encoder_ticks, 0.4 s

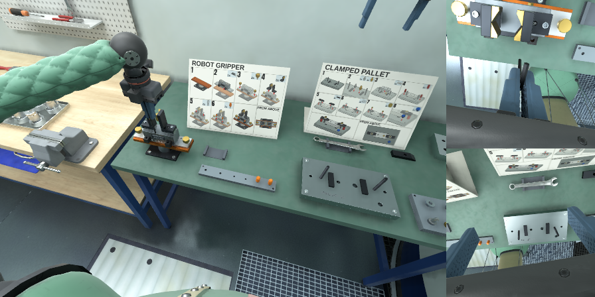R joints 98 49 -82 87 -85 105 -141, 859 -348 1329, 0 0 -100, 0 -100 0, 110. L joints 62 64 -62 124 81 -99 45, 628 328 1102, 1 1 -100, -20 -98 -1, 4. Torso joints 800. Base. Head 8 49. Camera 139 13 1556, 64 10 -76, 15 -99 0
3168,2601,1119,3034,1076,3239,444,110,2758,2779,1346,3461,2970,923,2556,4,800,0,0,2048,2145,2609

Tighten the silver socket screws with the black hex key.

3169,2603,1119,3037,1076,3239,445,110,2745,2656,1313,3497,2921,895,2836,0,801,0,0,2048,2144,2608
